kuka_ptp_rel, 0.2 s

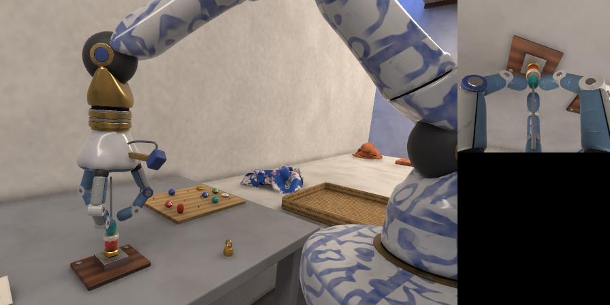R joints -41 35 14 93 -10 53 -32, 374 391 78, 0 1 -100, 0 100 1, 18, tips 0 -18 132, 15 7 132, -14 8 132. Torso joints 528. Base. Camera -72 486 272, 80 -58 -16, -57 -82 7

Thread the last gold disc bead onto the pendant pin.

PTP_REL {A1 0.44, A2 -2.49, A3 0.62, A4 -1.76, A5 0.69, A6 4.24, A7 -0.53}
GRIP(29.4)
SET_thumb({thumb_x 0.0, thumb_y -2.2, thumb_z 0.0})
SET_index({index_x 2.0, index_y 1.8, index_z 0.0})
SET_middle({middle_x -2.3, middle_y 1.8, middle_z 0.0})
